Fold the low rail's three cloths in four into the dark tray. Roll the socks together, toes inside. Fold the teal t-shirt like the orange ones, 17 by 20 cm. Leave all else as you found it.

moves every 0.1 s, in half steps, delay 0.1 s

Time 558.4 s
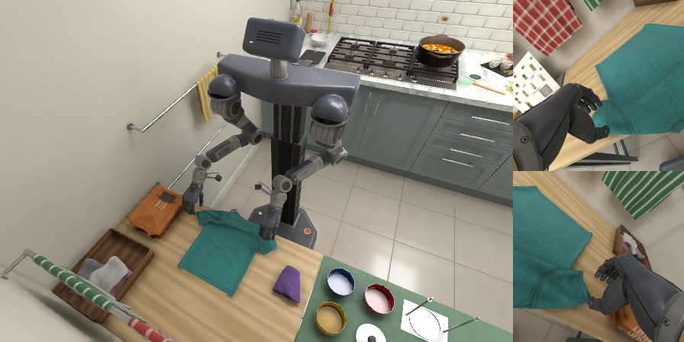C549 R410765426493599487456485411042t515518624i521575625m504575625r488576622l472578609e481719507 L494765392494599487544514589042t515482624i521425625m504425625r488425622l472422609e576717463

R499472498500498498500 L500472492
R496468491502494499500 L502468484500504500500
R494462482502490499500 L504462474502508499500
R493460478502490499500 L504460468504512499500
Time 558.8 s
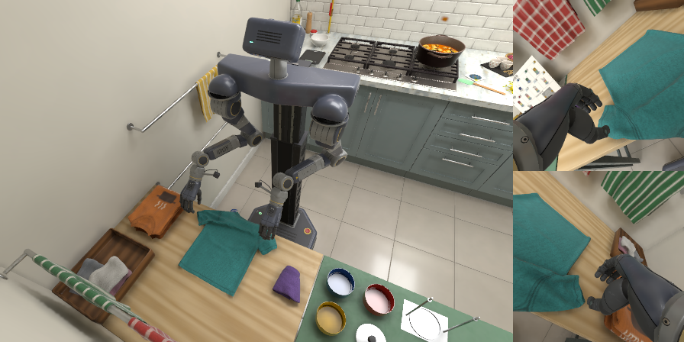C549 R409758424494599488459487410042t515518624i521575625m504575625r488576622l472578609e480720505 L494758389494599488546514588042t515482624i521425625m504425625r488425622l472422609e575718462

R491460477504490499500 L504460468502512499500
R491462479504488499500 L505462470502510499500
R491460479502488499500 L505462470502510499500
R493460480503488497500 L505460470502512499500
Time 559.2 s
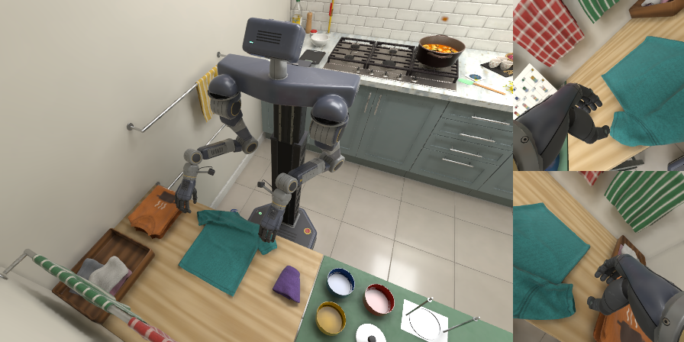C549 R407750419496599490467490406042t515518624i521575625m504575625r488576622l472578609e473725496 L495750382494599491553511584042t515482624i521425625m504425625r488425622l472422609e572722457

R494464482503490497500 L505462472502510499500
R496478491502494499500 L502476484502506499500
R499492498
hold
